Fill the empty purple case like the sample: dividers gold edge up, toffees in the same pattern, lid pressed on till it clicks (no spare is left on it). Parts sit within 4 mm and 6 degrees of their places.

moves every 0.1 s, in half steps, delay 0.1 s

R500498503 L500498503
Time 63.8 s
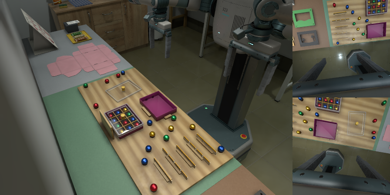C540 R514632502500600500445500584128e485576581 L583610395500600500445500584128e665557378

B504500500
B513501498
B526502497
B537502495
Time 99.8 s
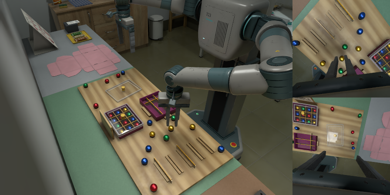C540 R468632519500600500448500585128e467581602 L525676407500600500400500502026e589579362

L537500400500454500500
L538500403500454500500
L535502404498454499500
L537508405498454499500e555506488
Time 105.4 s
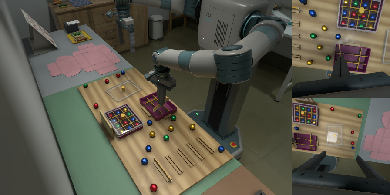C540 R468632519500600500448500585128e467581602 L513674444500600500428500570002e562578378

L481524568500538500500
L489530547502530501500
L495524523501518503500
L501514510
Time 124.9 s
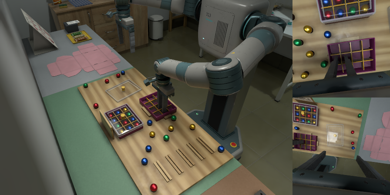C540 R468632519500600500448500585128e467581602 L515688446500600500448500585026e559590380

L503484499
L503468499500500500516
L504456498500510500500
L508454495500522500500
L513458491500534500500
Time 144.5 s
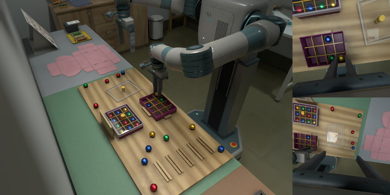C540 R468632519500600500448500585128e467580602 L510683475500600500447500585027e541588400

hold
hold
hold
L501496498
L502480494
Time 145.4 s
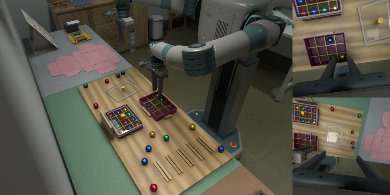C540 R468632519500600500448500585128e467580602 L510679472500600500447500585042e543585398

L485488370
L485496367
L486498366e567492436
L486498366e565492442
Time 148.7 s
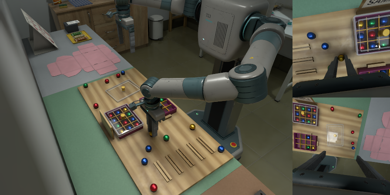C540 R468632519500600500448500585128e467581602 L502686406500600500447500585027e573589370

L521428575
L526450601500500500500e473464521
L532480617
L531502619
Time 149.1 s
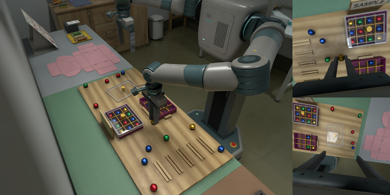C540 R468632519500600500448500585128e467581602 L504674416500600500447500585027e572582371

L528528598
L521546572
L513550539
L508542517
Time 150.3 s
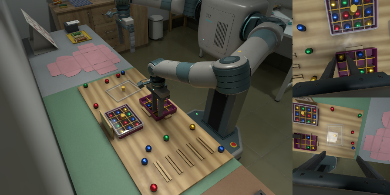C540 R468632519500600500448500585128e467581602 L509683436500600500447500585042e563586377

L504494498
L504480493
L507464481
L515462446
L524468409e567474455
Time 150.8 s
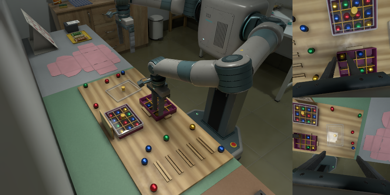C540 R468632519500600500448500585128e467581602 L509680434500600500447500585042e564585376

L531482380
L535492370
L533504369
L533516377
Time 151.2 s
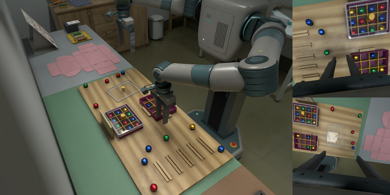C540 R468632519500600500448500585128e467581602 L514677415500600500447500585042e577582368

L524532409
L516540444
L508530477
L503516492
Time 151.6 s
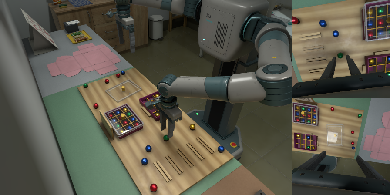C540 R468632518500600500448500585128e467581602 L518682400500600501447500585042e588585362

hold
hold
hold
hold
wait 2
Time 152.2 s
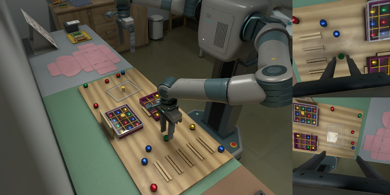C540 R468632519500600500448500585128e467581602 L518683400500600500447500585042e588586362

hold
hold
L502516501
L502532501e491516504
L502534501e491516504
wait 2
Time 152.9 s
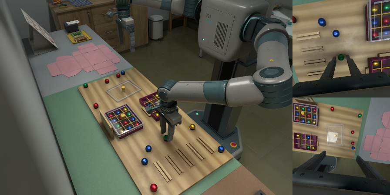C540 R468632519500600500448500585128e467582602 L518687400500600500447500585042e587588362

hold
L502498501500500500480
hold
hold
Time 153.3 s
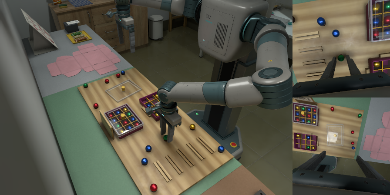C540 R468632519500600500448500585128e467582602 L518688400500600500447500585029e587588363

hold
L502494501
L502476501499500502495
L501452506
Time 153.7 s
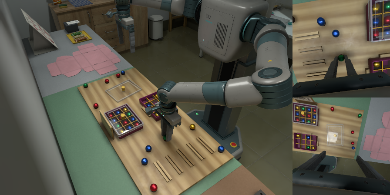C540 R468632519500600500448500585128e467582602 L518688400500600500447500585027e587588363

L493428529
L484418559
L473432594e436464533
L465456615e417474545
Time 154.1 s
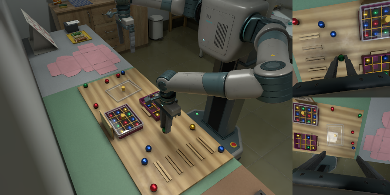C540 R469632518500600500448500585128e467582602 L516677406499600499447500585027e586583363

L463480630e404488555
L460494634e397498565
L461502636e398504571
L463512630e405510572
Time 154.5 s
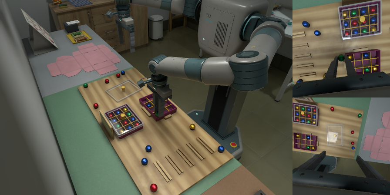C540 R468632519500600500448500585128e467581602 L509673427500600499447501585027e571580372

L470536607
L481556575
L491560540
L497550517502500501500
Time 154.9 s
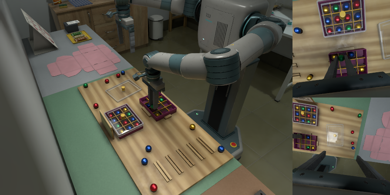C540 R468632519500600500448500585128e467581602 L504680444500600499447501585027e557583383

L501528506
L503512502
L503502499
hold
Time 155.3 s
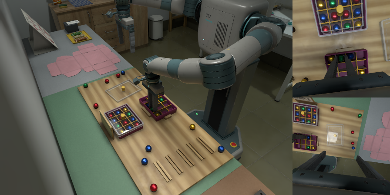C540 R468632519500600500448500585128e467581602 L503685445500600500447500585027e555587385

hold
hold
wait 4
L504498498500500500515
hold
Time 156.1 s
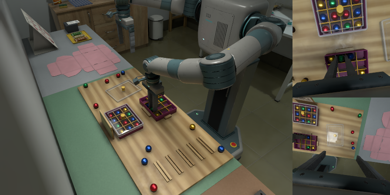C540 R468632519500600500448500585128e467581602 L503685445500600500447500585027e555588384

hold
hold
L504486498
L508468495
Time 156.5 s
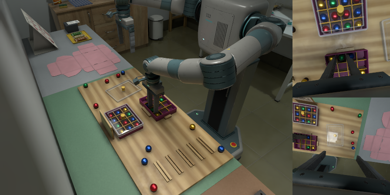C540 R468632519500600500448500585128e467581602 L503685445500600500447500585042e555588384

L526454478
L555452454
L584464430
L601478415e604476422
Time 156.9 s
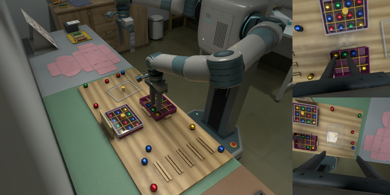C540 R468632519500600500448500585128e467581602 L508678441500600500447500585042e559584381

L609492410
L607496409
L609498410
L609498410e631498439
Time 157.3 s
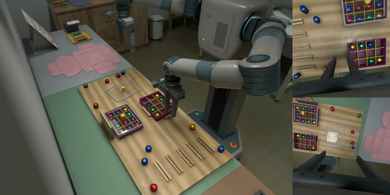C540 R468632519500600500448500585128e467581602 L526676426499600500447500585042e578581368

L609498410e636500446
L609498410e643500453
L607500409e651506460
L609500410e654504470
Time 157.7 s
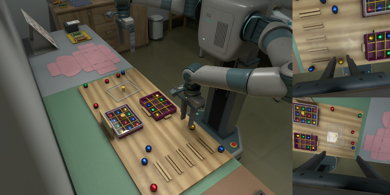C540 R468632519500600500448500585128e467581602 L544676410499600500447500585042e601580358

L609498410
L609500410
L606504411
L605512413
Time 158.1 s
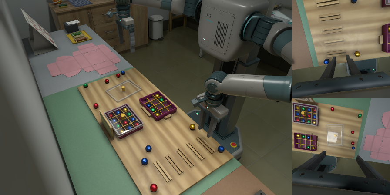C540 R468632518500600500448500585128e467581602 L562676395499600500447499585042e629582354

L588524428
L562536451
L532536475
L513524491
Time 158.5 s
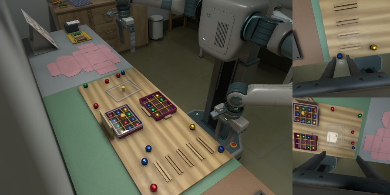C540 R469632518500600500448500585128e467581602 L576681384499600500447499585042e652587356

L504510498
hold
hold
hold
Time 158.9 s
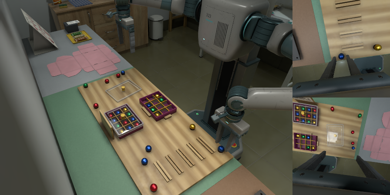C540 R468632518500600500448500585128e467581602 L577683383500600500447500585042e653588356

hold
L499498502
L498498503
hold
hold
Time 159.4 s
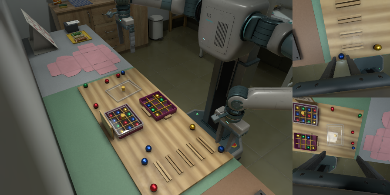C540 R468632518500600500448500585128e467581602 L577683383500600500447500585042e653588356

hold
L501518503e488496497
L501534503
L499532502
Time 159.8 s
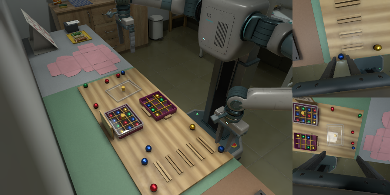C540 R469632518500600500448500585128e467581602 L577685383500600500447500585042e652588356

hold
L502504501
hold
L503498502500500500480
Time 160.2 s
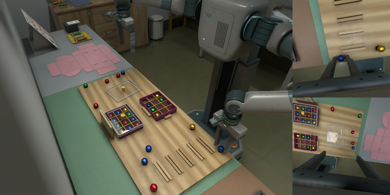C540 R468632518500600500448500585128e467581602 L576688383500600500447500585042e650588356

hold
hold
hold
L502496501
L501478503500500500495
